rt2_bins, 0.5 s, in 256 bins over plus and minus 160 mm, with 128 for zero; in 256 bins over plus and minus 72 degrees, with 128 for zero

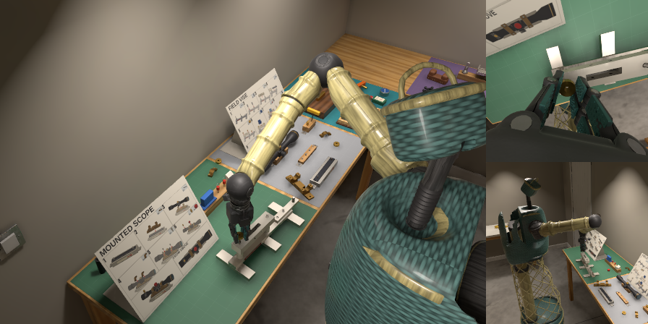R 559 -103 162, 0 0 -100, -61 -79 0, 24. Base. Camera 46 705 1347, 39 -63 -66, -85 -53 1

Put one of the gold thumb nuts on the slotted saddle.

0 126 129 124 128 128 128 255 128 128 128
